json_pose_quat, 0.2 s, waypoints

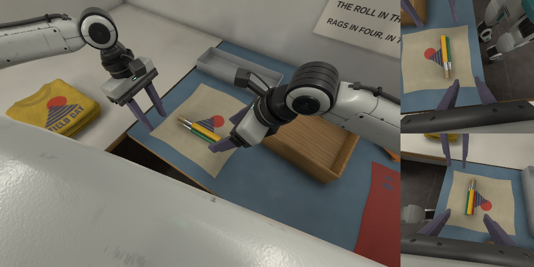R 402 62 90, 10 44 -89, 98 -22 0, 100. L 380 270 77, -2 -26 -97, -98 20 -3, 49. Base. Head 22 58. Camera 134 26 510, 49 20 -85, 37 -93 0
{"right": {"position": [0.402, 0.062, 0.090], "rotation": [0.145, -0.759, -0.607, -0.184], "gripper": 0.100}, "left": {"position": [0.380, 0.270, 0.077], "rotation": [0.091, 0.624, -0.770, 0.093], "gripper": 0.049}, "base": [0.000, 0.000, 0.000], "head": [0.384, 1.013]}

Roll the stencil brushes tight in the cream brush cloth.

{"right": {"position": [0.398, 0.055, 0.091], "rotation": [0.163, -0.755, -0.603, -0.202]}, "left": {"rotation": [0.091, 0.624, -0.770, 0.092]}}
